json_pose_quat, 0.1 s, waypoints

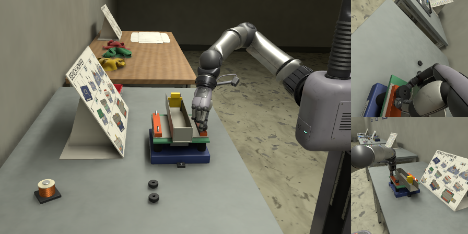R 421 -39 110, 0 -1 -100, 41 91 -1, 11, tips 15 23 104, 13 56 105, 6 38 53, -8 35 48. Base. Camera 612 885 522, -11 -92 -38, -99 10 4
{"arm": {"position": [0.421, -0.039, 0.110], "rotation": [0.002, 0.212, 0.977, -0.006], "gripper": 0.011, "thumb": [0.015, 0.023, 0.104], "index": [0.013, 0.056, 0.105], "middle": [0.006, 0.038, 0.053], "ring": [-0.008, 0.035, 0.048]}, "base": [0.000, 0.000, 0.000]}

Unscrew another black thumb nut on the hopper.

{"arm": {"position": [0.423, -0.039, 0.110], "rotation": [0.001, -0.205, 0.979, -0.001], "gripper": 0.000, "thumb": [0.013, 0.044, 0.097], "index": [0.017, 0.031, 0.095], "middle": [0.006, 0.038, 0.052], "ring": [-0.008, 0.036, 0.047]}}
